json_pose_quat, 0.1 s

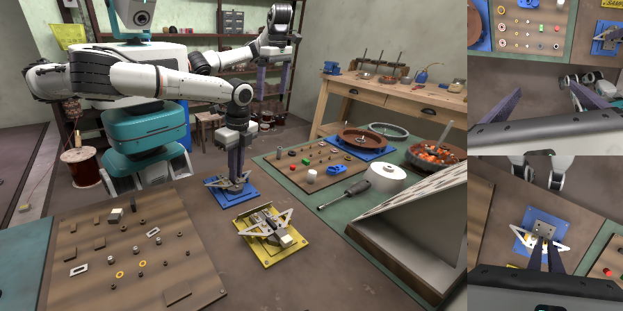R 439 101 41, 0 0 -100, -2 100 0, 13. L 315 401 219, 0 0 -100, 0 -100 0, 128. Base. Camera 832 -282 444, -62 59 -52, 68 74 2
{"right": {"position": [0.439, 0.101, 0.041], "rotation": [0.001, 0.011, -1.000, -0.001], "gripper": 0.013}, "left": {"position": [0.315, 0.401, 0.219], "rotation": [0.000, 1.000, 0.000, 0.000], "gripper": 0.128}, "base": [0.000, 0.000, 0.000]}

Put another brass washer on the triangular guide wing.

{"right": {"gripper": 0.028}}
